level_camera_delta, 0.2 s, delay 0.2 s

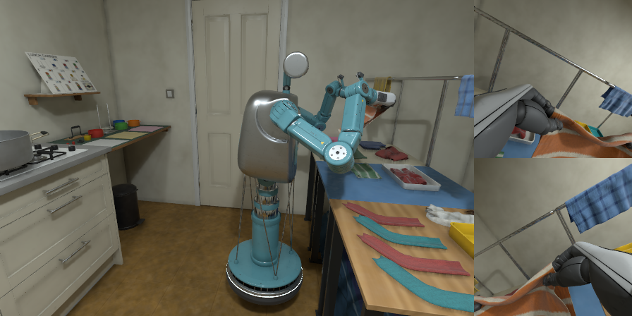R 633 97 1140, 40 34 85, 90 3 -44, 0, tips 17 43 126, 24 55 127, 5 49 126. L 673 100 1359, 7 35 -93, -100 -3 -8, 0, tips 15 -40 125, 23 -49 125, 4 -48 125. Base. Camera 1322, 0 29 96, 100 0 0

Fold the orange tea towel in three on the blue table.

R494528500503499519500t500524490i496484493m500493495 L494527501503501518500t502478491i497513495m501506497
